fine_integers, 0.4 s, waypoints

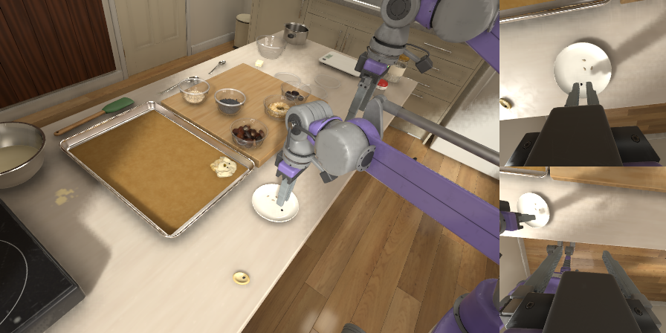R 435 -226 227, 0 0 -100, 0 -100 0, 80. L 477 -27 43, 0 0 -100, -4 -100 0, 13. Camera 326 428 588, 36 -62 -70, -79 -60 12
43536,-22647,22698,31416,-8,6,8000,47672,-2673,4252,-31393,696,-1,1290

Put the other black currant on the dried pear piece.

43539,-22650,22695,31416,-6,5,8000,47380,-2266,1527,-31332,2041,-9,1290
